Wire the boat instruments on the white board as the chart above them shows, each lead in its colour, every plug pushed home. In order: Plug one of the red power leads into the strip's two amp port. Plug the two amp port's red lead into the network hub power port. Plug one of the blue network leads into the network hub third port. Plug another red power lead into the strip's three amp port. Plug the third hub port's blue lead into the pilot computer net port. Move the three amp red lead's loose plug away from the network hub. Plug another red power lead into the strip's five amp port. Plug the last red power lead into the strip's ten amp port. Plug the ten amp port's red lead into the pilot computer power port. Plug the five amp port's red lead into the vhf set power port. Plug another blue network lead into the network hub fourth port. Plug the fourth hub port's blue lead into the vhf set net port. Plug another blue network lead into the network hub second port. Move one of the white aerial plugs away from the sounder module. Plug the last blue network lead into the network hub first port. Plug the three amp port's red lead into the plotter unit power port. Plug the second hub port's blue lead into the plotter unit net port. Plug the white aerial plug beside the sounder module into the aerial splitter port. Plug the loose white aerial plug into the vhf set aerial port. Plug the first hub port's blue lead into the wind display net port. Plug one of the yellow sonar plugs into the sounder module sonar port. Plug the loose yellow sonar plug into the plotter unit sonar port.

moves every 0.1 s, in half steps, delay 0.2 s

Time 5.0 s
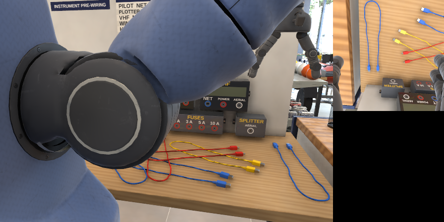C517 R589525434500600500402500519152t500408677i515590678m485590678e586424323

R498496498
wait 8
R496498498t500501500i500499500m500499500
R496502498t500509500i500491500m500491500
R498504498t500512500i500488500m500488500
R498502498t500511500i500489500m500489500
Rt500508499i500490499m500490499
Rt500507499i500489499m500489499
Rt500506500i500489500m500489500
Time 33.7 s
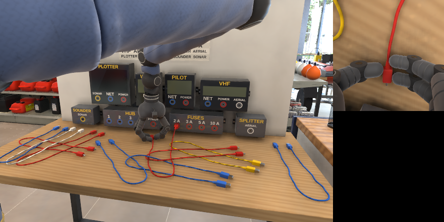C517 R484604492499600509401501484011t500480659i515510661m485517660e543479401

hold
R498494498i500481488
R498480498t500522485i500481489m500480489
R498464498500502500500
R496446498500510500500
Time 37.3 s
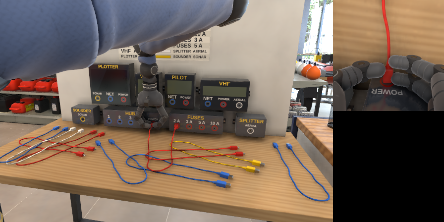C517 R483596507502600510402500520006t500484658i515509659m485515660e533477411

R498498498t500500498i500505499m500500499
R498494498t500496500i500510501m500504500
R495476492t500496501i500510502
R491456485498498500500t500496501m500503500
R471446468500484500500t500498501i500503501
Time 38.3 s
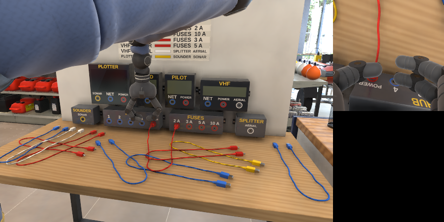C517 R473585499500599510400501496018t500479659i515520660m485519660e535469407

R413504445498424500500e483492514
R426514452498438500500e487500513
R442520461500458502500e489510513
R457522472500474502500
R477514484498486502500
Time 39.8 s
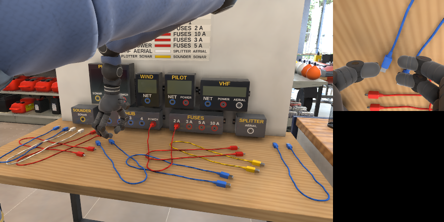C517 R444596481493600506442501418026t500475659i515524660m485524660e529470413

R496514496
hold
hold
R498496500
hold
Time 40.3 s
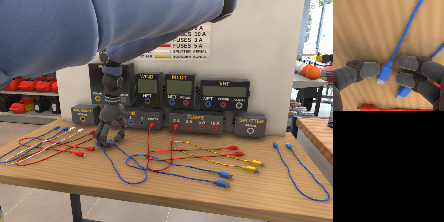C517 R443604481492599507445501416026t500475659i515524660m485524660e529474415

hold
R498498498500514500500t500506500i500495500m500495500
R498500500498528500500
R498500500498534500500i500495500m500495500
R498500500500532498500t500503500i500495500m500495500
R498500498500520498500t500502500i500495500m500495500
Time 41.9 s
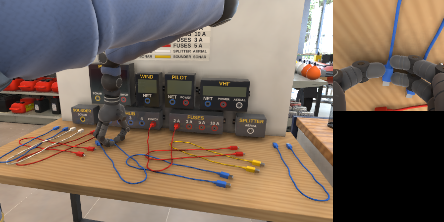C517 R444604481494600508426501433007t500483658i515511659m485515660e529477415

R498484498
R498466498e498480496
R500448502500512500500e499468492
R501436508500530500500
R508438523500548502500
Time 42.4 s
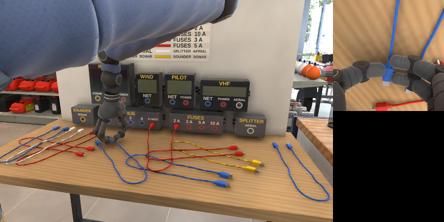C517 R444600481494600508425501433007t500484658i515511659m485515660e529474415

R520450542500564502500
R529468558500572502500
R532486565500574502500e489512513
R526502566502566502500e484518520
R521516560502552500500e480526524
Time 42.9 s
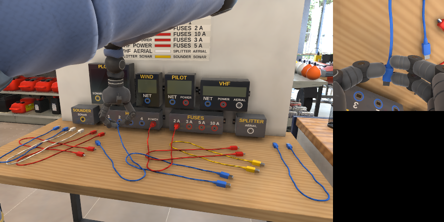C517 R449588492497599510402499480007t500484659i515511659m485515660e529470413

R516526549502534500500e482528522
R509532537
R502522522
R499510506
hold
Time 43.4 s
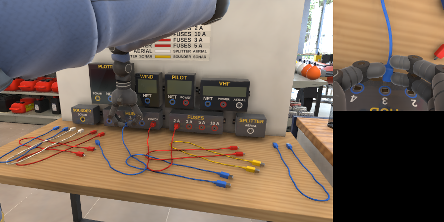C517 R454594505500599511401498514006t500484659i515511659m485515660e524475419

hold
hold
R501498512502502498500
R502500524502504498500
R502500528
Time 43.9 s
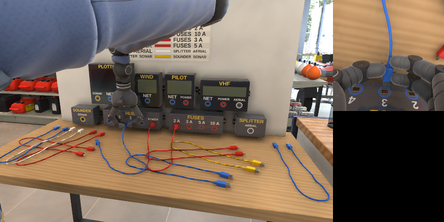C517 R454595506500599512401498513006t500484659i515511659m485515660e524476419

R502500522
R501496512500500498500
R498496502
hold
hold
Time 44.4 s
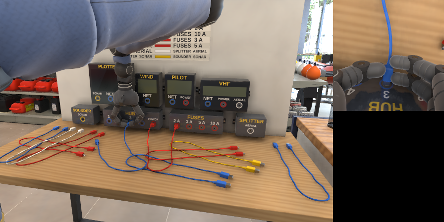C517 R455596511501599512401500515006t500484659i515511659m485515660e521477422

R501496506
R501496512
R501496516
R501496516
R501496516
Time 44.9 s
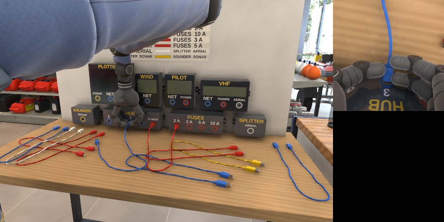C517 R456596513502599512401500515006t500484659i515511659m485515660e520477422

R501498512
R501498512
hold
hold
R499498506t500521486i500484491m500480489
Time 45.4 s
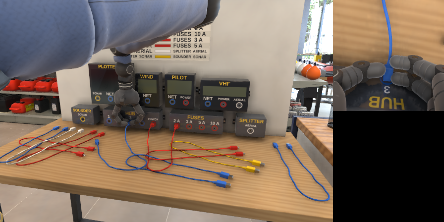C517 R456596514502599512401500515006t500484659i515511659m485515660e519478423

R498498500t500511492i500493495m500489494
R498496498t500500499i500504500m500500499
R498492498t500496500i500508501m500504500
R495476494t500496501i500509502m500504500
R493460485500498500500t500496500m500504499e505478492
R488456475500482500500t500498500i500502501m500502500e509472487
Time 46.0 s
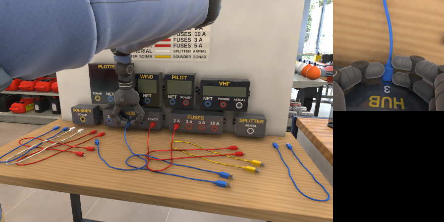C517 R456595514502599512401500515013t500481659i515516659m485517660e520477423

R481464466500464500500t500499500m500501500e515474483
R477474462500444500500t500501500m500499500e515478483
R472480458498428500500
R472486456498418500500
R472488456500414500500
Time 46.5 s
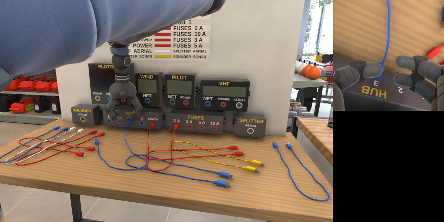C517 R452586506498599513401500483018t500479659i515519660m485520660e523470418

R472492458500412500500e501478492
R473492462500412500500e494474497
R473492464500410498500e492476499
R475494466500410500500e488478501
R475496466500412500500
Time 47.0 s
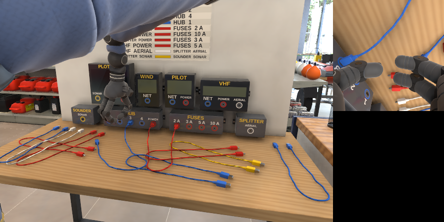C517 R445584496490599507443500418017t500480659i515519660m485519660e524463415

R475496466500412500500
R477496468500412500500
R475494470500410500500e467468511
R475494468500410498500e461464513
R475494468500412498500e459464514
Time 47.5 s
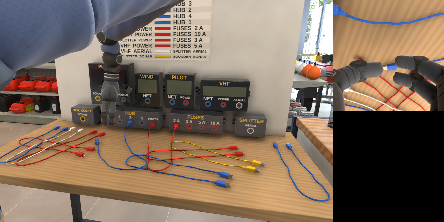C517 R439584487489599498522501402017t500480659i515519660m485519660e520456416

R475496466500412500500e461466511
R475496468500412500500e457466512
R475496466500412500500e457466510
R475494466500412500500e455464510
R475496466500410500500e453462508
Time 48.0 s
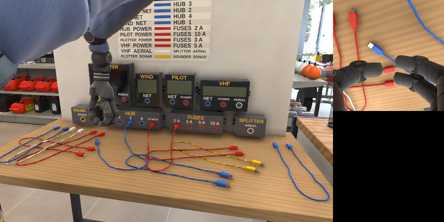C517 R433583478494599491586500450017t500480659i515519660m485519660e509445419

R473496466500410500500e451464508
R473500464500412500500e461480509
R473500462500412500500e479498510
R472502458500412502500
R470504456500412502500
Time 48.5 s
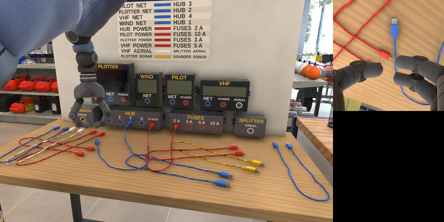C517 R426583470503599490596500529017t500480659i515519660m485519660e497436420

R468508457500416500500
R466514457500422500500
R473518462500434500500
R479518468500448500500e473494508
R488512479500472500500e484498505
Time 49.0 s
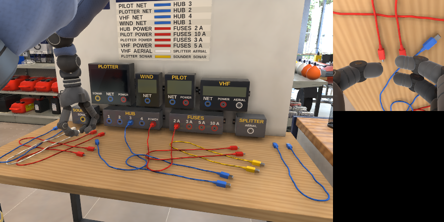C517 R419586459509599494548501588017t500480659i515519660m485519660e488431422

Re498502502
hold
hold
R496516498500498500500t500496500i500503500m500504500
R494536501
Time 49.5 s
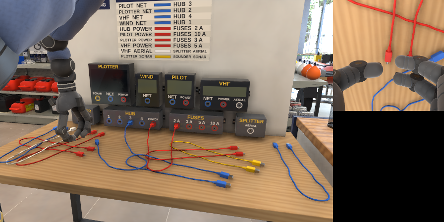C517 R417588456509599496532501595017t500480659i515519660m485519660e484430423

R494550501t500497500m500503500
R496550502500498500500
R498542500
R498530500
R495516490
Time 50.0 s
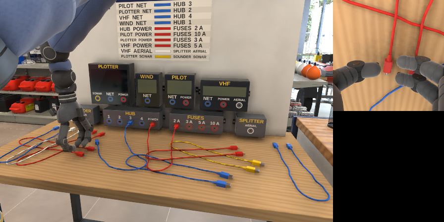C517 R416599456509599496530501595023t500476659i515522660m485522660e482437428

R492506481
R490500477e498500502
R490500481e496500502
R493500489e500504502
R498504498e502510504
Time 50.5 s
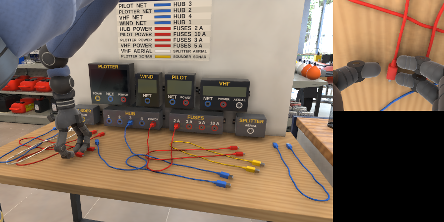C517 R415603453509600496530501595023t500476659i515522661m485522660e482441430

R500504502e504508504
Re502506502
R498500500
hold
hold
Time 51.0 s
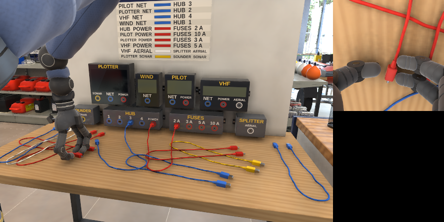C517 R415604452509599496530501595023t500476659i515522661m485522660e481441430

hold
R498500502500510502500t500506500i500494499m500495500
R498500504503516506500
R498500502502512504500t500506500i500495500
R498498500t500504500i500495500m500495500
Ri500495500m500495500
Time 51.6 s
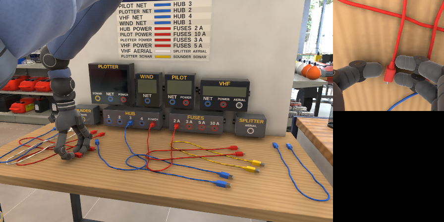C517 R415604453507600496536501593016t500480659i515518660m485519660e484443430

Rt500498500i500495500m500500501
Rt500503497i500496498m500497498
Rt500513492i500490494m500489494
Rt500521487i500484490m500482490
Rt500522486i500482489m500481489
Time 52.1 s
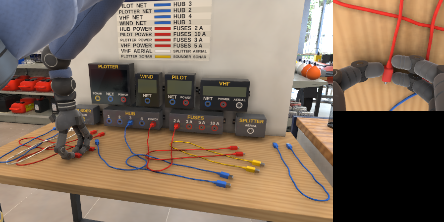C517 R415604453507600496537501593011t500482659i515513661m485516660e484443430

Rt500522485m500481489
Rm500480489
Rt500522485i500483490
hold
R498494498
R498478498500502500500
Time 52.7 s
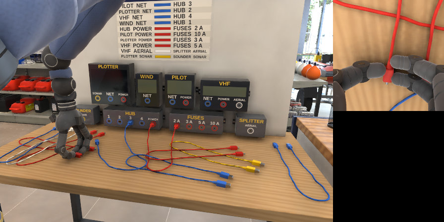C517 R415604453507600497537501593007t500484658i515512659m485516660e484443430

R500458498500506500500
R512442501500522500500
R530438503500540498500e539466466
R557450509500560498500e559480463
R577464513502574498500
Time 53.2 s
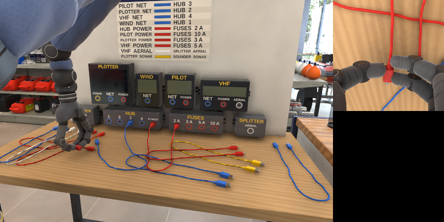C517 R417595454506600496548501588007t500484658i515512659m485516660e487438426

R585480513500582496500
R585490513500584496500
R577496511500586496500e573526467
R575496511500586496500e569526466
R571496512498586496500e567528466
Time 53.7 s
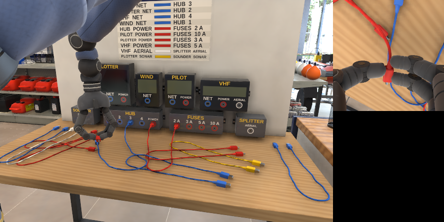C517 R438589457504600493593499536007t500484658i515512659m485516660e507437416

R571496510498588496500e567530464
R567496510498588496500e581556463
R565496508498586496500e585568460
R567498508498586498500e575556457
R565496510498586498500e560538457
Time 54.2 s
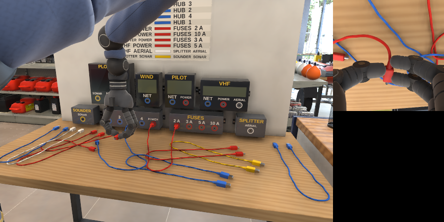C517 R457588460499599489590497457007t500484658i515512659m485516660e526446405

R563496508498586498500e554532455
R563496508498586498500
R563496508498586498500
R565496508496586500500
R565496508496586500500e548532448
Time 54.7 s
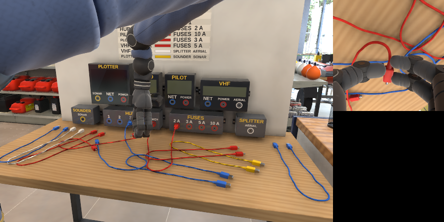C517 R475588462491599491532494405007t500484658i515512659m485516660e544457393

R565496510498586500500e544528448
R565496512498586500500e542530448
R568496514498588500500e540534450
R570496520498586502500e534534455
R569494528500586502500e529528459
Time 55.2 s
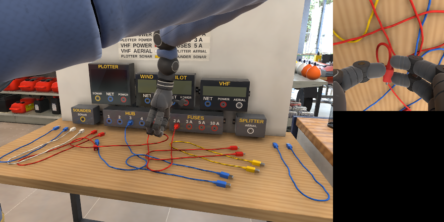C517 R493588465485599498454492411007t500484658i515512659m485516660e556465378

R567496534500586502500e521526470
R568496544500586502500e515526483
R563500555500582502500e508526497
R556508563502578500500e497526516
R542520565502566500500e489526533
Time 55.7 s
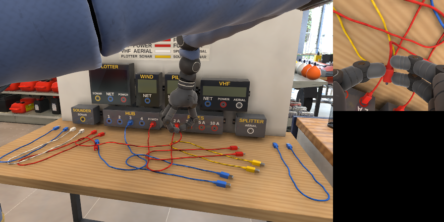C517 R513588475486599509405489471007t500484658i515512659m485516660e563472369

R525528560502550500500
R515528551502528500500
R505524538
R502514520
hold
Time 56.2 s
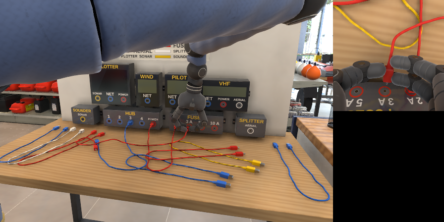C517 R522595491490598515402488516007t500484658i515512659m485516660e560478376

hold
hold
R496496500
R499498510
R500498520
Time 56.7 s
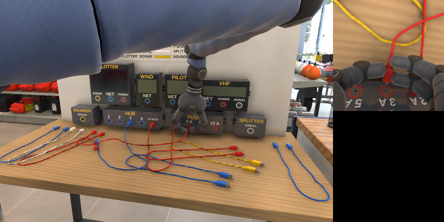C517 R522596492491598515402488515007t500484658i515512659m485516660e559479378

R502498524
R502498520502500498500
R499496510
hold
hold
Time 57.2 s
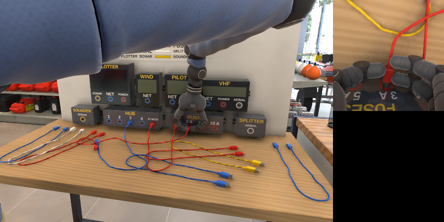C517 R523596497492598516402489515007t500484658i515511659m485516660e557479382

hold
R499496506
R499496512
R499496514
R499496516
R499496516
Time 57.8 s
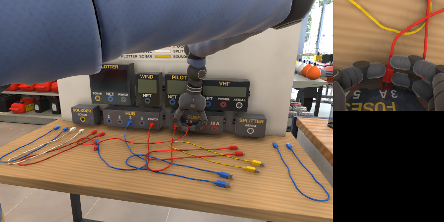C517 R523596498492598516402489515007t500484658i515511659m485515660e557479383

R499496514e491498513
hold
hold
R501496512500500500500
hold
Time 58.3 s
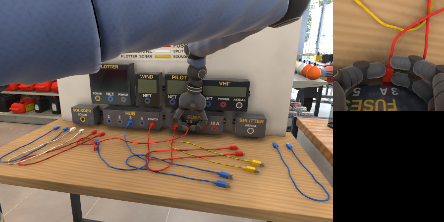C517 R524596499492598516402489515007t500484658i515511658m485515660e556479384

Rt500523485i500483491
R499498508t500520487i500485492m500482491
R496498502t500510494i500495497m500491496
R496496498t500499499i500505501m500501499
Rt500496500i500508501m500504500
